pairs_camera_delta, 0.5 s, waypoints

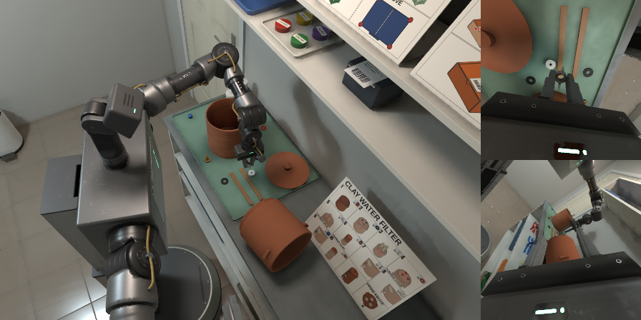R -31 414 1000, -28 -73 62, 30 -68 -67, 58. L 33 15 1454, -1 59 81, -94 27 -21, 21. Base. Camera 1317, 1 -58 -81

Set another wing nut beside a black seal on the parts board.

R: position x=+0 y=+0 z=+0 | L: position x=-80 y=+83 z=-4 rotation rx=+0.0 ry=+9.8 rz=+13.0 grip=-21 | base forward=+0 left=+0 turn_left=+0.0
